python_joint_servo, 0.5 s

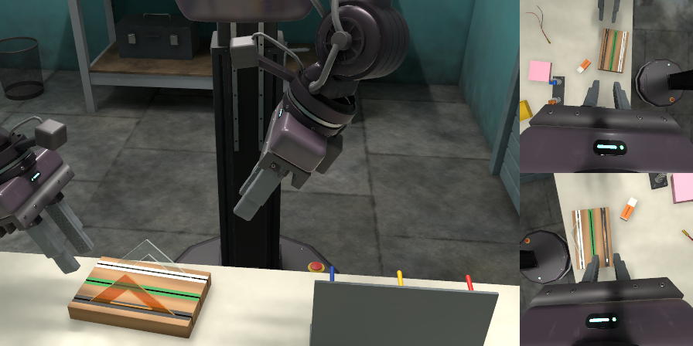R joints 80 42 -83 67 -70 15 38, 614 -205 101, 10 45 -89, 97 -22 0, 26. L joints 99 6 -105 40 -72 43 32, 639 7 198, -8 -49 -87, -99 16 0, 26. Torso joints 713. Camera 1145 12 548, -85 1 -53, 1 100 0
right.servo_j([1.403, 0.742, -1.456, 1.169, -1.226, 0.270, 0.665])
right.gripper.move(0.026)
left.servo_j([1.729, 0.112, -1.836, 0.697, -1.249, 0.752, 0.558])
left.gripper.move(0.026)
torso.move(0.713)

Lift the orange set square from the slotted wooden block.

right.servo_j([1.401, 0.746, -1.452, 1.184, -1.226, 0.266, 0.673])
left.servo_j([1.726, 0.134, -1.817, 0.730, -1.251, 0.729, 0.565])
